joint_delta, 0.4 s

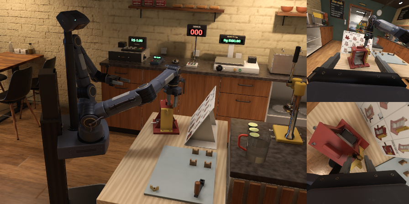R joints 7 61 66 58 112 -102 10, 579 -83 194, 0 0 -100, 54 -84 0, 40. L joints 47 -17 -2 150 84 73 38, 326 203 266, 82 -57 -7, -56 -82 11, 110. Torso joints 482. Base. Camera -21 -1740 886, 26 90 -36, 96 -27 3

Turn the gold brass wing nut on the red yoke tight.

R483514494482495504489501 L500500500500500500500500 B500500500
